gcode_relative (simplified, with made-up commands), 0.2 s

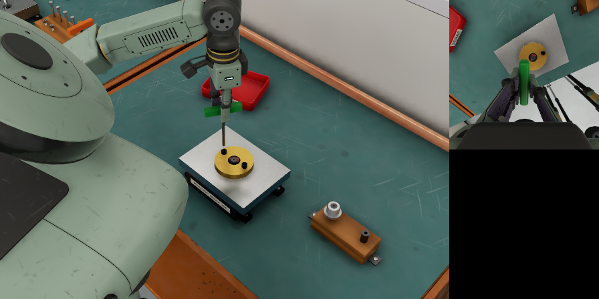R 603 5 213, -1 0 -100, -70 -72 0, 14. Base. Camera -151 -450 1006, 60 36 -72, 51 -86 -1

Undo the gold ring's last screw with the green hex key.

G91 G1 X0.2 Y0.2 Z-1.5 A0.0 B0.0 C0.0 S0.0
